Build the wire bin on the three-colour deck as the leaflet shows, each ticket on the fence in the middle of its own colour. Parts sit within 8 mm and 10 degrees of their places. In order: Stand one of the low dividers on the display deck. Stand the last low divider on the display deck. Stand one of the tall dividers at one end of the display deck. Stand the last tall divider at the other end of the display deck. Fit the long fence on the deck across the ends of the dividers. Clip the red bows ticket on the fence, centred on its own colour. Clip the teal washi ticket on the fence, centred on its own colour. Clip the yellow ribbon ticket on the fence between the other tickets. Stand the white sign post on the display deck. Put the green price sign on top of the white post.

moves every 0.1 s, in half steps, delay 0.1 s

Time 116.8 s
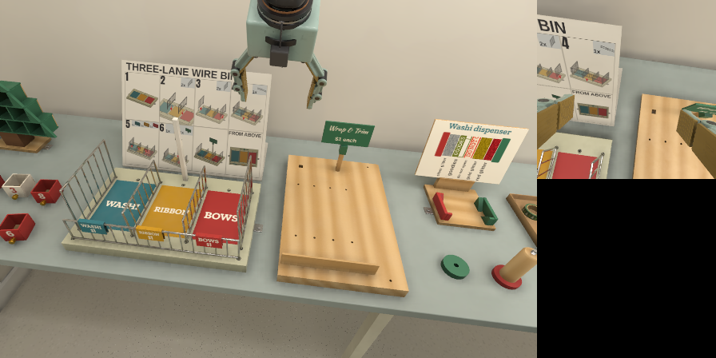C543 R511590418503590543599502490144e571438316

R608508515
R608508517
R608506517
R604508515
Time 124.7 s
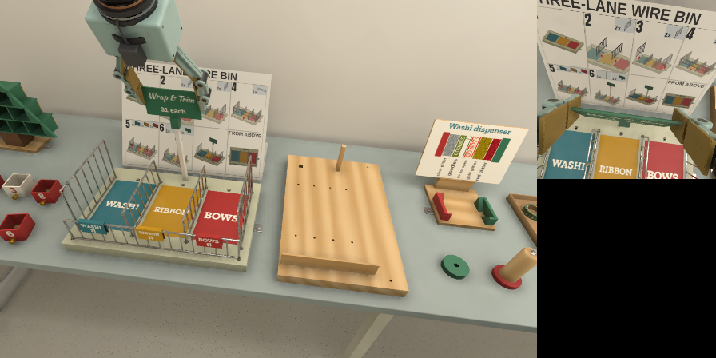C543 R449589410504590543599501489128e534463314

hold
hold
R500498500
R500490500
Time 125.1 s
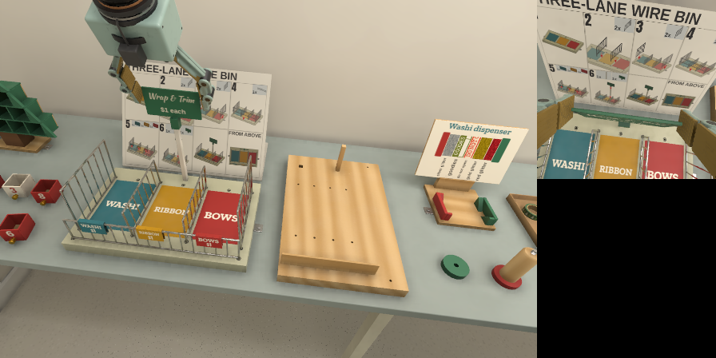C543 R449589410504590543599501489145e534463314

R500476498
R499456492
R499440484
R497438460
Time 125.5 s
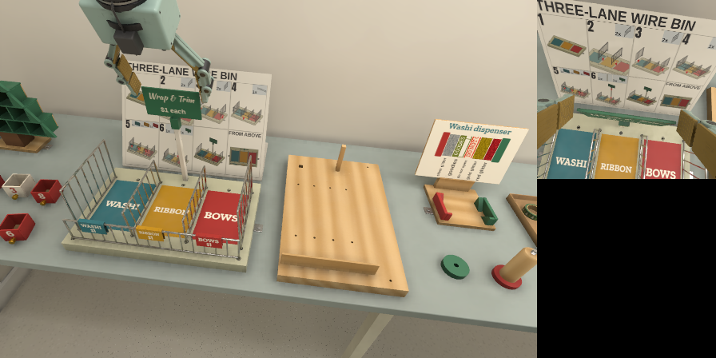C543 R448582408504590543599501489145e536461313

R492448434
R489458417
R489468415
R491474418
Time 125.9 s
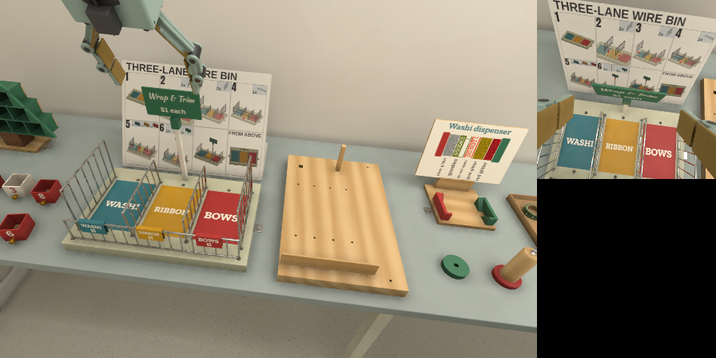C543 R447571394503590544599501489145e539453304

R492478430
R494486450
R495492470
R499496486
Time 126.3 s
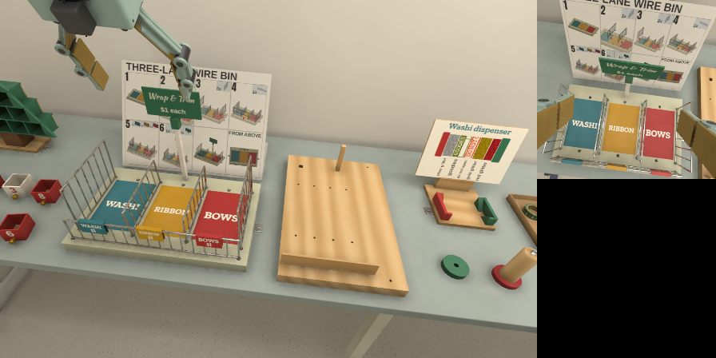C543 R445566381504590544599501489145e541448295

hold
R500502502
hold
hold
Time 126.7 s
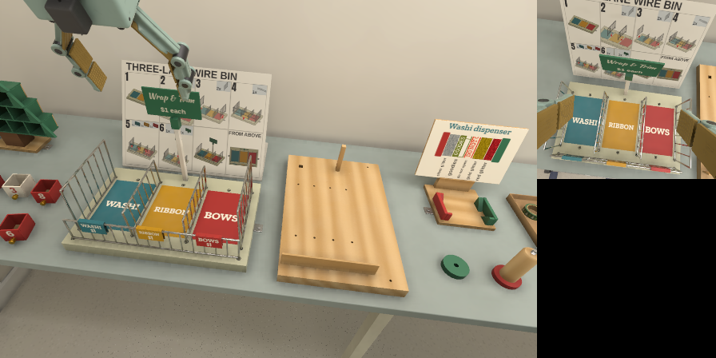C543 R445566380504590543599501489145e541448294

hold
hold
hold
hold
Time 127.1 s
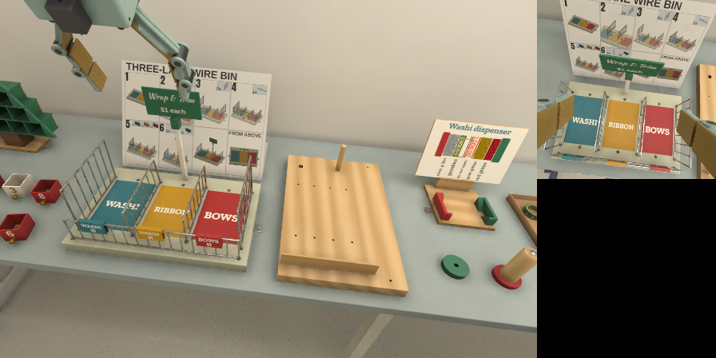C543 R445566380504590543599501489145e540448294

hold
hold
hold
hold
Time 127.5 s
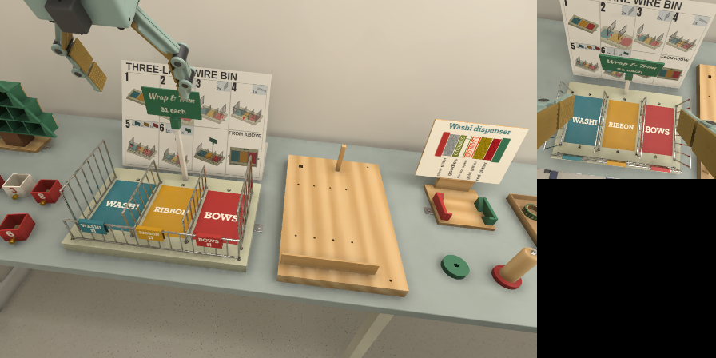C543 R445566380504590543599501489145e540448294

done
